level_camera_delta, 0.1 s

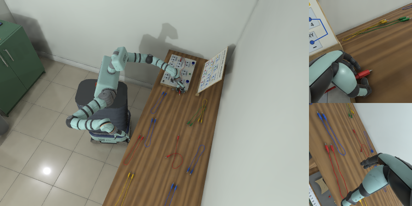R -149 1424 642, -2 99 -15, 100 1 -4, 81, tips 13 -10 103, 18 89 104, 3 90 105. L 339 1606 1214, -14 89 -43, -95 0 32, 13, tips 14 -21 91, 14 -57 91, 5 -36 62. Base. Camera 1615, 5 83 56, 100 -6 0

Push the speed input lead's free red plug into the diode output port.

R500500500500500500500 L500500500500500500499t500499500i500501501m500499499
